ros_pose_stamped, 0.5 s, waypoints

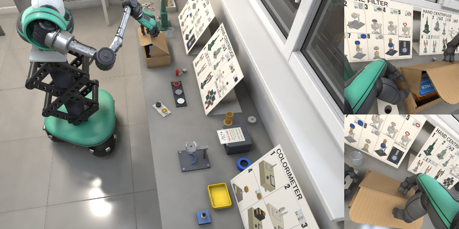R 545 -36 932, -8 10 -99, 97 -22 -10, 42, tips 15 18 124, 24 76 126, 6 75 125, -10 40 66, -22 39 60. L 561 98 863, 0 -72 -70, -100 3 -2, 10, tips 15 -29 124, 15 -65 126, 7 -44 74, -10 -40 66, -21 -39 60. Base. Camera 462 -1426 1933, 9 61 -78, 99 -16 -1
right_pose: {position: {x: 0.5450, y: -0.0359, z: 0.9322}, orientation: {x: -0.781, y: -0.622, z: 0.001, w: 0.065}}
right_gripper: {position: 0.0422}
right_thumb: {thumb_x: 0.0149, thumb_y: 0.0180, thumb_z: 0.1243}
right_index: {index_x: 0.0240, index_y: 0.0755, index_z: 0.1256}
right_middle: {middle_x: 0.0064, middle_y: 0.0750, middle_z: 0.1249}
right_ring: {ring_x: -0.0098, ring_y: 0.0401, ring_z: 0.0660}
right_little: {little_x: -0.0216, little_y: 0.0388, little_z: 0.0598}
left_pose: {position: {x: 0.5609, y: 0.0985, z: 0.8629}, orientation: {x: 0.639, y: -0.663, z: 0.279, w: 0.272}}
left_gripper: {position: 0.0101}
left_thumb: {thumb_x: 0.0151, thumb_y: -0.0292, thumb_z: 0.1245}
left_index: {index_x: 0.0152, index_y: -0.0646, index_z: 0.1257}
left_middle: {middle_x: 0.0066, middle_y: -0.0439, middle_z: 0.0737}
left_ring: {ring_x: -0.0100, ring_y: -0.0401, ring_z: 0.0660}
left_little: {little_x: -0.0214, little_y: -0.0389, little_z: 0.0597}
base: {forward: 0.0000, left: 0.0000, turn_left: 0.000}

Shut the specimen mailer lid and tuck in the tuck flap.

right_pose: {position: {x: 0.5450, y: -0.0359, z: 0.9319}, orientation: {x: -0.781, y: -0.622, z: 0.001, w: 0.065}}
right_gripper: {position: 0.0417}
right_thumb: {thumb_x: 0.0154, thumb_y: 0.0183, thumb_z: 0.1244}
right_index: {index_x: 0.0237, index_y: 0.0758, index_z: 0.1257}
right_middle: {middle_x: 0.0061, middle_y: 0.0746, middle_z: 0.1254}
right_ring: {ring_x: -0.0099, ring_y: 0.0400, ring_z: 0.0652}
right_little: {little_x: -0.0214, little_y: 0.0388, little_z: 0.0599}
left_pose: {position: {x: 0.5656, y: 0.0951, z: 0.8635}, orientation: {x: 0.618, y: -0.686, z: 0.262, w: 0.280}}
left_gripper: {position: 0.0099}
left_thumb: {thumb_x: 0.0150, thumb_y: -0.0286, thumb_z: 0.1247}
left_index: {index_x: 0.0150, index_y: -0.0649, index_z: 0.1253}
left_middle: {middle_x: 0.0065, middle_y: -0.0441, middle_z: 0.0734}
left_ring: {ring_x: -0.0101, ring_y: -0.0400, ring_z: 0.0655}
left_little: {little_x: -0.0211, little_y: -0.0389, little_z: 0.0598}
